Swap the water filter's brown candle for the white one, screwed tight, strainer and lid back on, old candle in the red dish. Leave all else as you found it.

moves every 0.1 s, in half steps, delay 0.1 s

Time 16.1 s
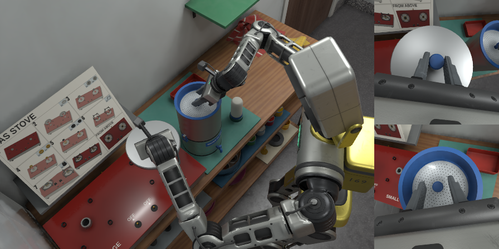C557 R489744436440578520532500595045e553720488 L452730389472574561591500542029e494737309

R501524499
hold
hold
R500498500500500500460
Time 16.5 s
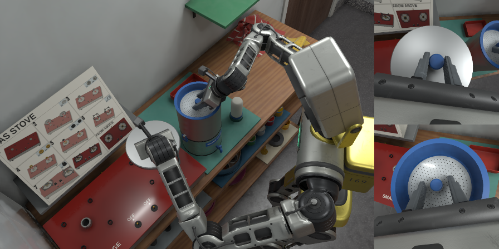C557 R489748436440578520532500595045e553723488 L452730389472574561591500542029e494737309

R500498500500500500460
R500500500500500500472
hold
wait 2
R500478500
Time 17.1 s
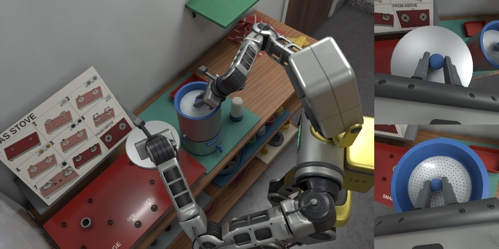C557 R489748436440578520532500595023e553723488 L452730389472574561591500542029e494737309

R501454504
R509432516500504500500
R520426533503508500500e517460512
R536442562504514502500e548454529
